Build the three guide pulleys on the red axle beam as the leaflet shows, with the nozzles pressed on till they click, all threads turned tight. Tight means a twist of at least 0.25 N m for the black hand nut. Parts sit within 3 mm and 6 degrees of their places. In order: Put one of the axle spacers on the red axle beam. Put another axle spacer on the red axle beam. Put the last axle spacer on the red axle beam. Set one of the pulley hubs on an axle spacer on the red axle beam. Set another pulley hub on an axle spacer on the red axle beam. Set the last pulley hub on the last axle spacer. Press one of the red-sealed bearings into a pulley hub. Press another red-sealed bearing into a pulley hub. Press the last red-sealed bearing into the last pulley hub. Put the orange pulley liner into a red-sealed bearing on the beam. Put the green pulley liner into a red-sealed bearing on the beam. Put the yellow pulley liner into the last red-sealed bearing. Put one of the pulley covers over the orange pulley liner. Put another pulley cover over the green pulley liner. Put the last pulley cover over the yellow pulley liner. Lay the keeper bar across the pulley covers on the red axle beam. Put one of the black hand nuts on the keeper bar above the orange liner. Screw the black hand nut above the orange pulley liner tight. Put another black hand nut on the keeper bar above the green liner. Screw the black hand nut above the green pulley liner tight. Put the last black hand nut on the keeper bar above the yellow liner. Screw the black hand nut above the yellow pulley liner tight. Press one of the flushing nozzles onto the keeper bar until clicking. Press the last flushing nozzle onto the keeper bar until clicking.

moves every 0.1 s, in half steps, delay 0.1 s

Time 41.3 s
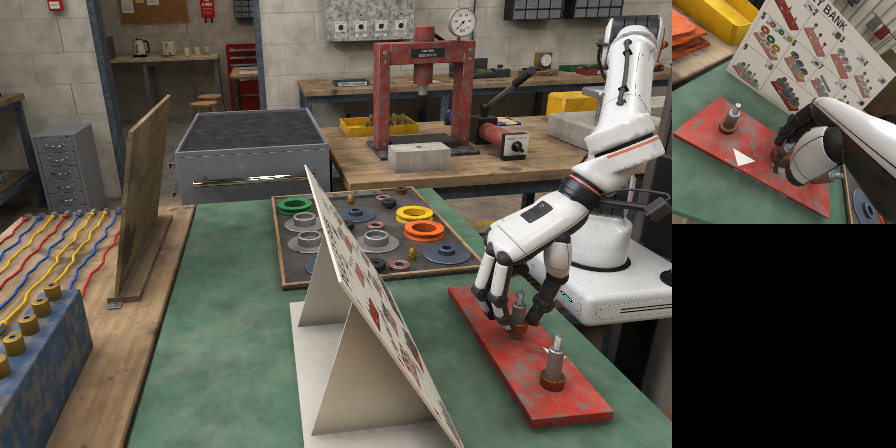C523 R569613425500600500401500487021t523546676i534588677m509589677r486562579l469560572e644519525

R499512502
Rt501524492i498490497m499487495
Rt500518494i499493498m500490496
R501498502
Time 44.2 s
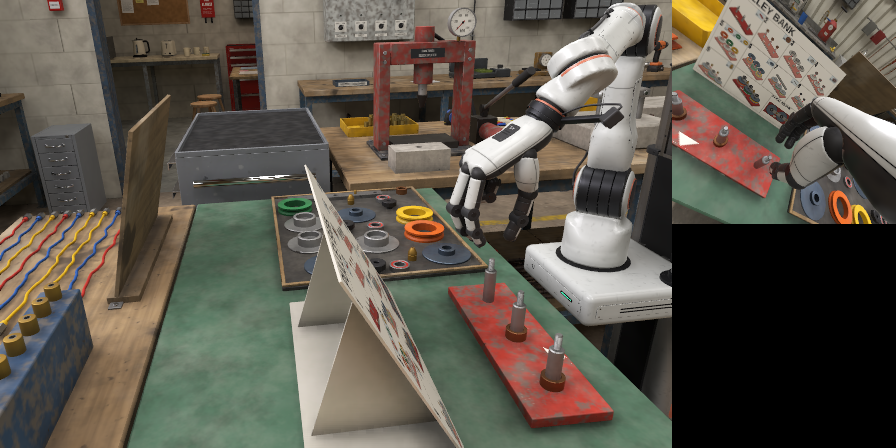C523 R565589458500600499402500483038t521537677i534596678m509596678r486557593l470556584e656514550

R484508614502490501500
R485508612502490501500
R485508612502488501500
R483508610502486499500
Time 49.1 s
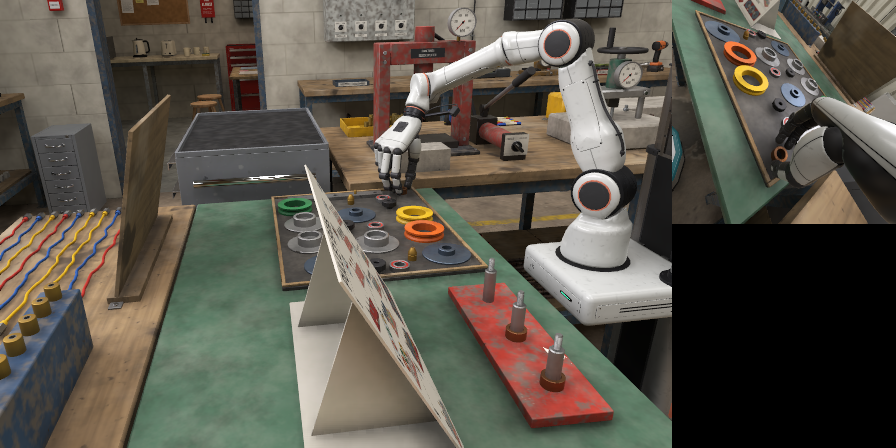C523 R542618613500600500431500427030t521543676i533594678m509593677r486557593l470556584e632521573

Rt501512497i500494499m500493498r500500496l500500496
Rt501516495i499493498l501500496
Rt502522493i499490497m500489496r500500496l501501496
Rt501519494i499491498m500490497r500501496l501501497
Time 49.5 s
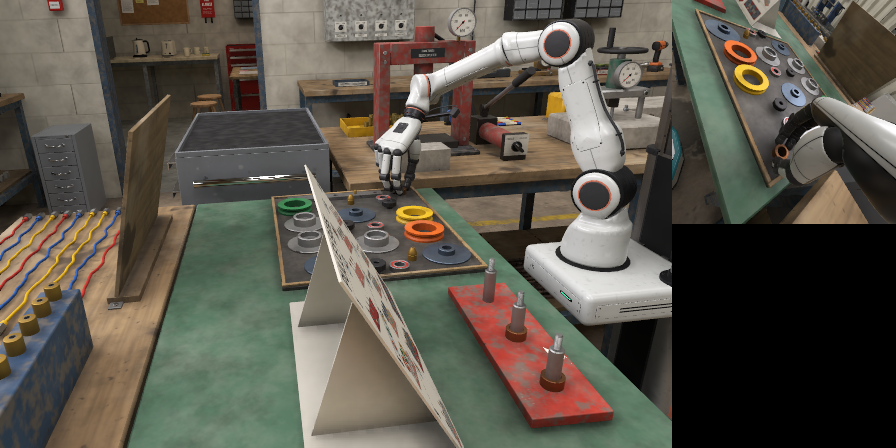C523 R542618612500600500432500427023t522547675i533591677m509592677r486557589l470556580e632521573

Rt501514496i499492498m500491497r500501496l501501497
Rr500501496l500501497
Rr499501496l500501497
Rr499501496l500501497
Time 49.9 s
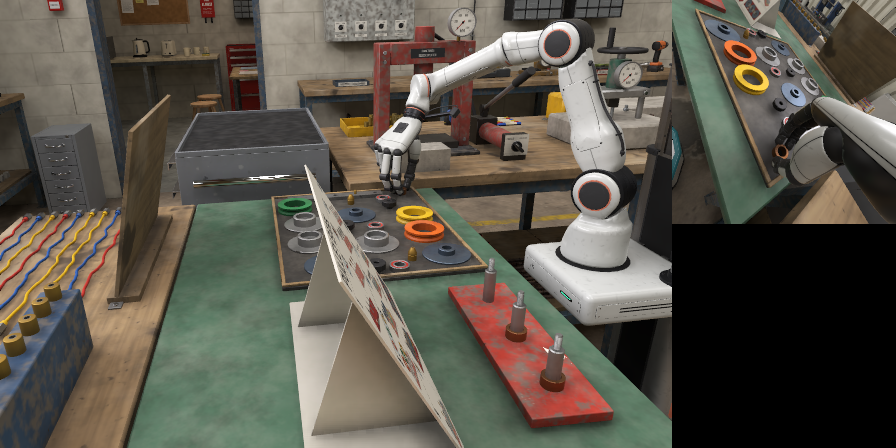C523 R542618612500600500432500427022t522547675i533590677m509591677r486558584l470557576e632521573

R502496501
R502478501r500502498l500501498
R501458496
R504440478500502500500t501516495m499490497
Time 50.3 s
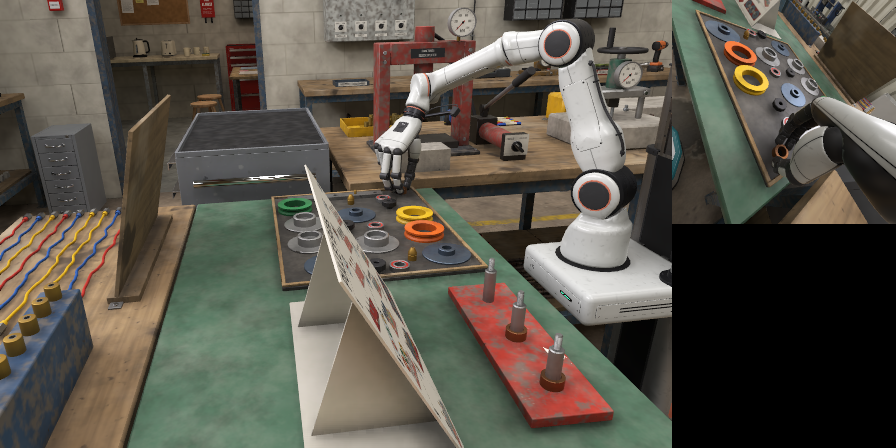C523 R542617613500600500432500427022t522547675i533590677m509591677r486559580l469559573e632521573

R509434455r499501499
R513444425500504500500t501519494i499491497m499489496
R517466405500506500500t501522493i498489497m500488495
R517480395500506500500t501523492
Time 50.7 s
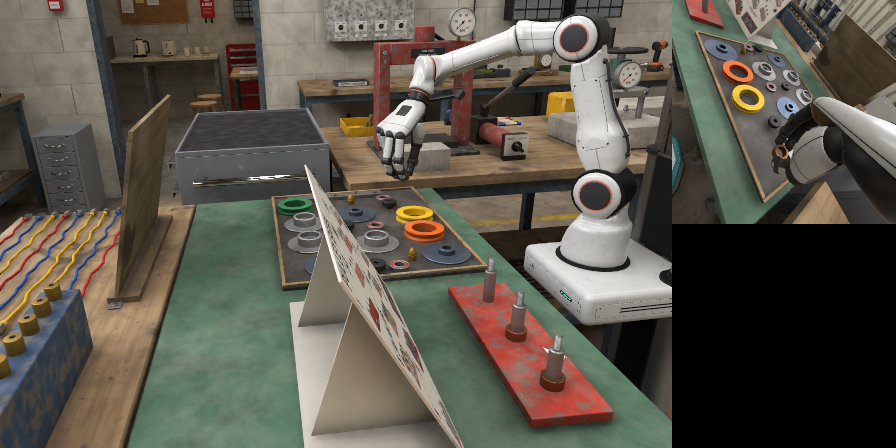C523 R543604603500600500430500428022t522547675i533590677m508591677r486560579l469559572e639517565

R518486393500506500500t501524492i498488497m500486495
R518488393498508499500
R519488395498510499500
R519488395498512501500
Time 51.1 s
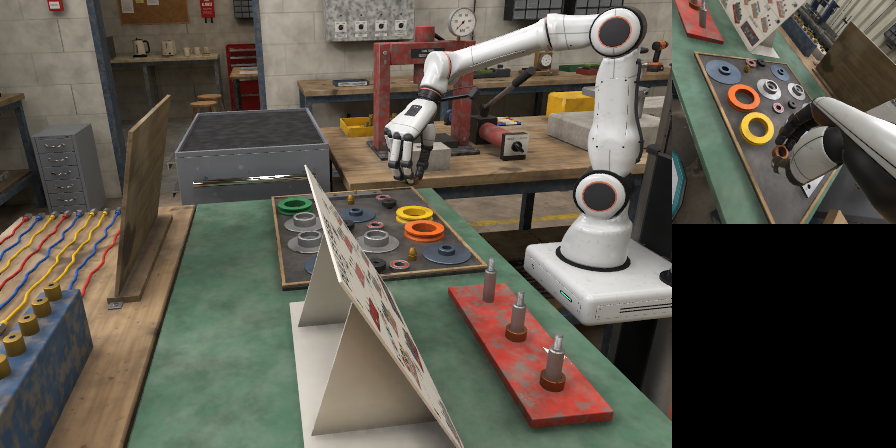C523 R547601580500600501426501432021t522547675i533590677m508591677r485560579l469559572e653514552

R519490395498512501500
R517490397500514500500
R517488395499516502500
R517488397498516501500
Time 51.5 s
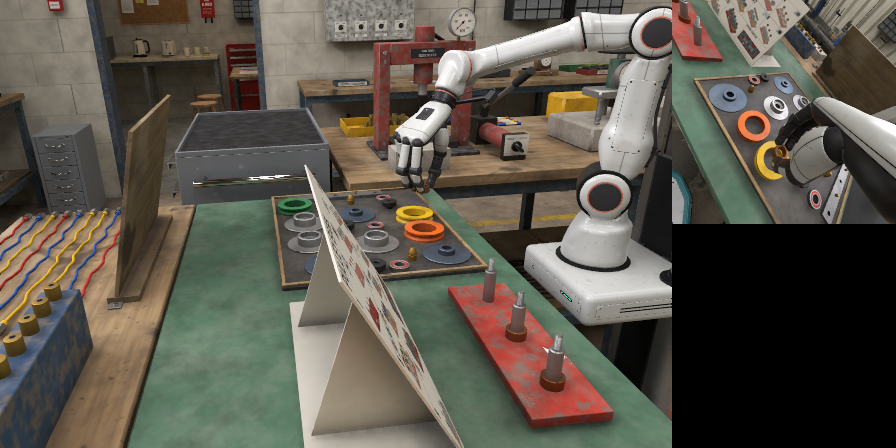C523 R550599557501600501420501440021t522547675i533590677m508590677r485560579l469559572e668515546

R517488395498518501500
R517488395499520502500
R517486395499520502500
R516488399498518501500
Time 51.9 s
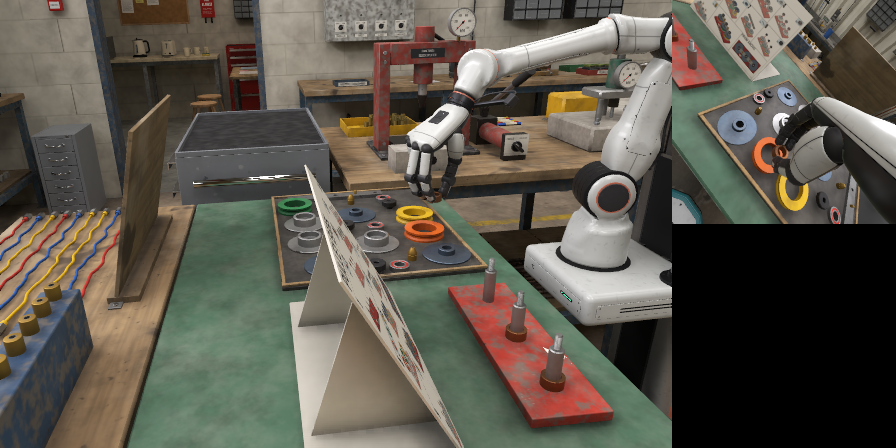C523 R554597534501600501412501452021t522547675i533590677m508590677r485560579l469559572e682518549

R516488399498516501500
R516488399498516501500
R515486396498516501500
R516486394498516501500
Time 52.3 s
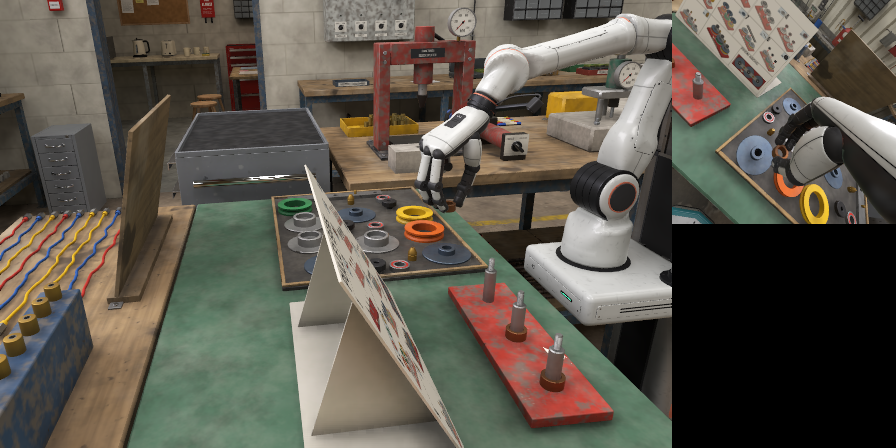C523 R558594511501600501407501464021t522547675i533590677m508590677r485560579l469559572e684519559

R517486397498514501500
R516486399498514501500
R516486401498512499500
R514488408498510499500
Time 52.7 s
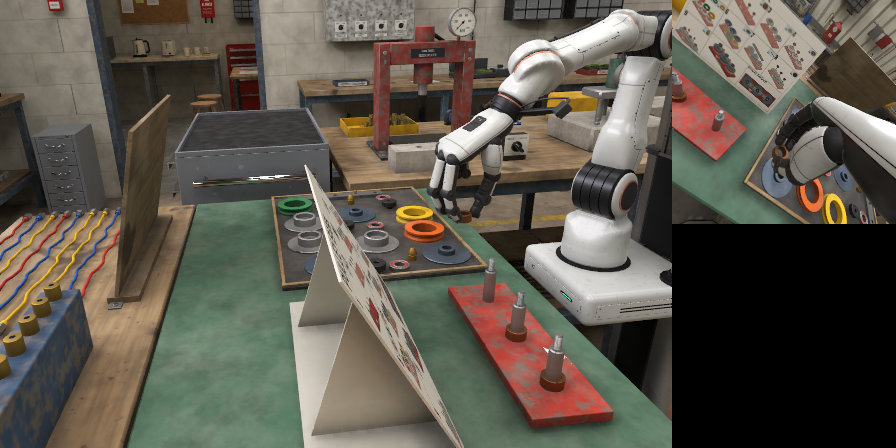C523 R561591488500600501403500475021t522547675i533590677m508590677r485560579l469559572e673517564

R512490420498508499500
R511494430498506499500
R511496439498506499500
R509498446498504499500
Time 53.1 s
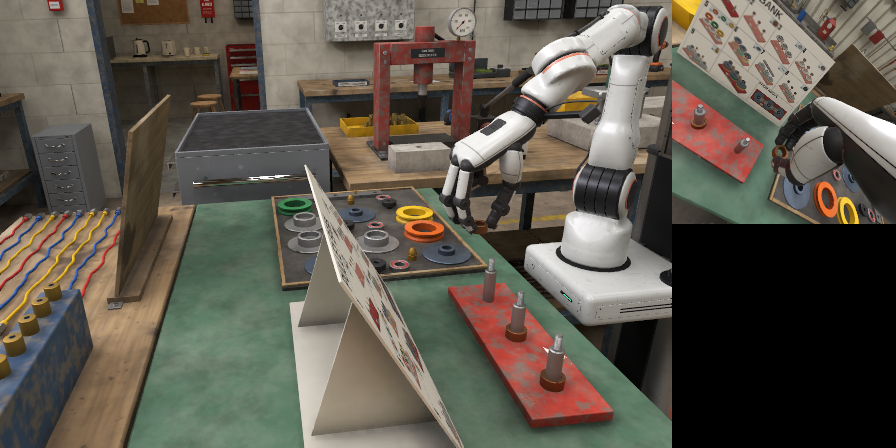C523 R564589469500600501402500482021t522547675i533590677m508590677r485560579l469559572e663515558

R509500455498504499500
R506504464
R504506470498502499500
R504510478498502499500
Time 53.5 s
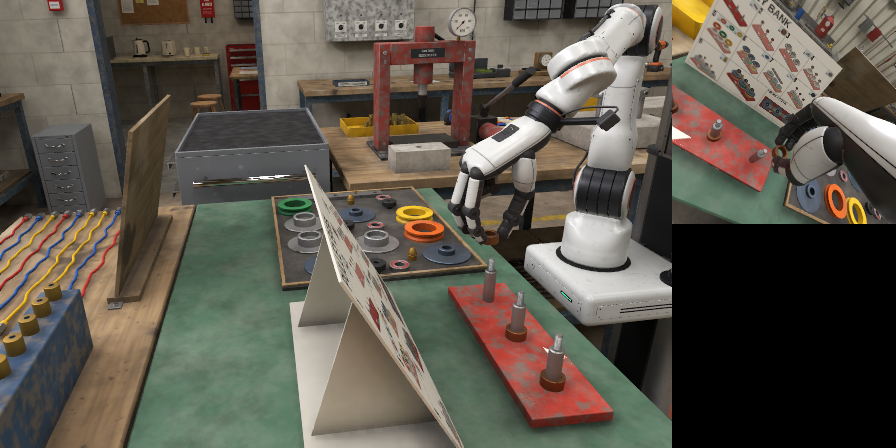C523 R566590459500600501401500486021t522547675i533590677m508590677r485560579l469559572e657514552

R504510485
R503510490t500524492i498488496m500486494
R501508496
R500506500
